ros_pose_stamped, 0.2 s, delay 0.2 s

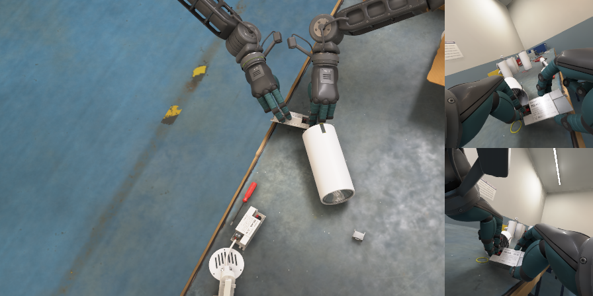R 465 197 41, 35 65 -67, 70 29 65, 34, tips 15 22 124, 23 71 125, 6 71 125, -10 43 56. L 458 269 36, 46 2 -89, -79 -45 -42, 0, tips 10 -40 124, 18 -49 125, 6 -43 74, -10 -40 66. Base. Camera 1242 498 1352, -42 -27 -87, -42 90 -8
right_pose: {position: {x: 0.4654, y: 0.1970, z: 0.0406}, orientation: {x: -0.436, y: -0.804, z: -0.405, w: 0.002}}
right_gripper: {position: 0.0342}
right_thumb: {thumb_x: 0.0155, thumb_y: 0.0219, thumb_z: 0.1243}
right_index: {index_x: 0.0235, index_y: 0.0714, index_z: 0.1254}
right_middle: {middle_x: 0.0060, middle_y: 0.0708, middle_z: 0.1247}
right_ring: {ring_x: -0.0100, ring_y: 0.0434, ring_z: 0.0556}
left_pose: {position: {x: 0.4580, y: 0.2690, z: 0.0363}, orientation: {x: -0.830, y: 0.506, z: -0.194, w: 0.133}}
left_gripper: {position: 0.0000}
left_thumb: {thumb_x: 0.0105, thumb_y: -0.0396, thumb_z: 0.1245}
left_index: {index_x: 0.0183, index_y: -0.0487, index_z: 0.1249}
left_middle: {middle_x: 0.0062, middle_y: -0.0434, middle_z: 0.0743}
left_ring: {ring_x: -0.0097, ring_y: -0.0403, ring_z: 0.0657}
base: {forward: 0.0000, left: 0.0000, turn_left: 0.000}

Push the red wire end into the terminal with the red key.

right_pose: {position: {x: 0.4652, y: 0.1979, z: 0.0407}, orientation: {x: -0.435, y: -0.804, z: -0.405, w: 0.003}}
right_gripper: {position: 0.0190}
right_thumb: {thumb_x: 0.0176, thumb_y: 0.0518, thumb_z: 0.1152}
right_index: {index_x: 0.0223, index_y: 0.0556, index_z: 0.1213}
right_middle: {middle_x: 0.0061, middle_y: 0.0579, middle_z: 0.1207}
right_ring: {ring_x: -0.0099, ring_y: 0.0428, ring_z: 0.0558}
left_pose: {position: {x: 0.4575, y: 0.2729, z: 0.0354}, orientation: {x: -0.830, y: 0.506, z: -0.194, w: 0.133}}
left_thumb: {thumb_x: 0.0135, thumb_y: -0.0413, thumb_z: 0.1243}
left_index: {index_x: 0.0181, index_y: -0.0533, index_z: 0.1254}
left_middle: {middle_x: 0.0062, middle_y: -0.0435, middle_z: 0.0738}
left_ring: {ring_x: -0.0097, ring_y: -0.0404, ring_z: 0.0653}
base: {forward: 0.0000, left: -0.0001, turn_left: 0.000}
